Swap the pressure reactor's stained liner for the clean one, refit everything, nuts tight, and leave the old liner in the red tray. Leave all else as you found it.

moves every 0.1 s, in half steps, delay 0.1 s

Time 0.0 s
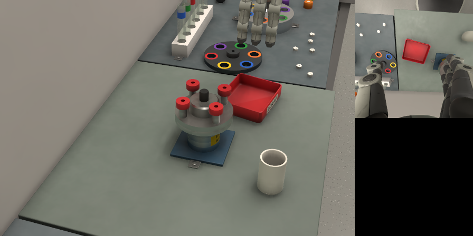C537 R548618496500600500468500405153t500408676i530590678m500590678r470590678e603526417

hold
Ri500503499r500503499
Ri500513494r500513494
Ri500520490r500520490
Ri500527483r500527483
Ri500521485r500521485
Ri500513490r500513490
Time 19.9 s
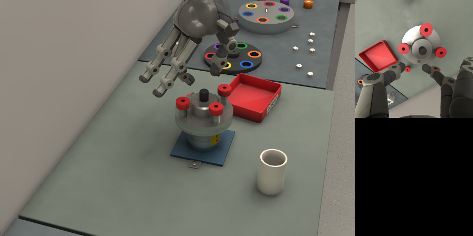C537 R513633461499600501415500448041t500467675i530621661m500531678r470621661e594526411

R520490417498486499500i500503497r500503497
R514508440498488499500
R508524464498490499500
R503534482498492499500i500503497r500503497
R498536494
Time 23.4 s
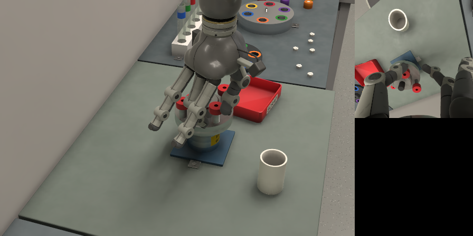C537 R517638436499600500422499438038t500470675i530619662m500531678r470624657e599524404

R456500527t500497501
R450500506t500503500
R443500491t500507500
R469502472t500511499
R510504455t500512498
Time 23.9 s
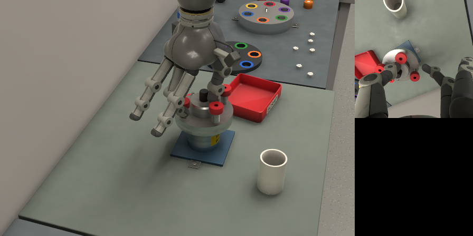C537 R505638441500600500422500438051t500457677i530619662m500531678r470624657e589527409

R536500458t500510498
R552502462t500504499
R555500490t500496501
R555502511t500493502
R530500531t500490503
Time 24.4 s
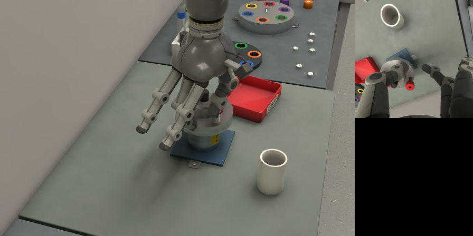C537 R513638433499600500422499437032t500476673i530619662m500531678r470624657e597525404

R490500546t500488503
R467500543t500491502
R454500534t500496501
R446504509t500503500
R441502490t500507499
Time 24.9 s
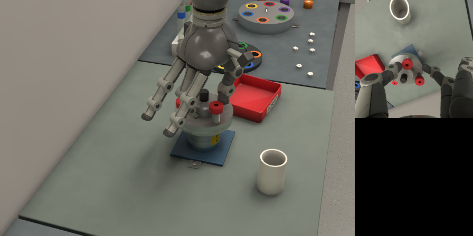C537 R512638442500600500421500438051t500457677i530619662m500531678r470624657e594526407

R468502468t500511499
R506502450t500512499
R535500455t500509499
R551500469
R555500495
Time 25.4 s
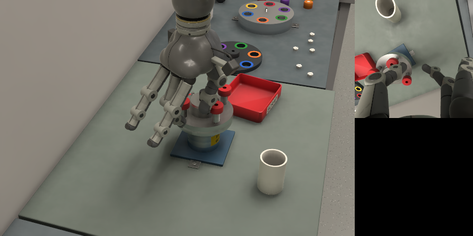C537 R507638435500600500422500437036t500472675i530619662m500531678r470624657e592526406

R556500515t500495501
R531500537t500492501
R495498554t500491501
R468500549t500493501
R451500533
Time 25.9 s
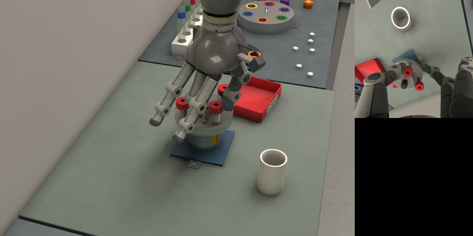C537 R517637439500600499422500438043t500465676i530619662m500531678r470624657e598524405

R445500505t500502500
R443500483t500504499
R471500463t500506499
R506502450t500507499
R534500453t500505500
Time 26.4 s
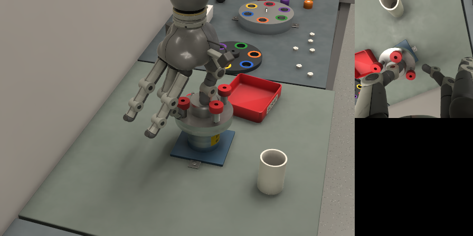C537 R505637440500600500422500437045t500463676i530619662m500531678r470624657e589527408

R546498470t500502500
R551500496t500499501
R554500516t500498501
R529500535t500497501
R495500547t500497500
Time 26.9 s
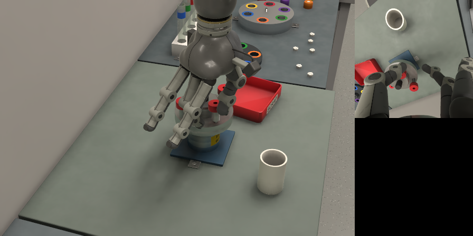C537 R516637434499600500422500438039t500469676i530619662m500531678r470624657e599524403

R483502536
R490500515
hold
hold
hold
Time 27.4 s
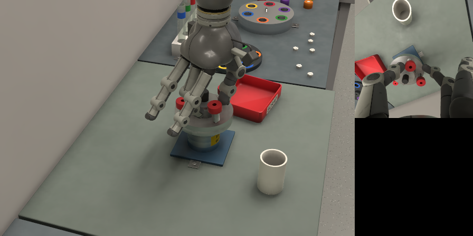C537 R515637442500600499422499438043t500465676i530619662m500531678r470624657e597525406

hold
Rt500502499
R499500498
hold
Rt500503500
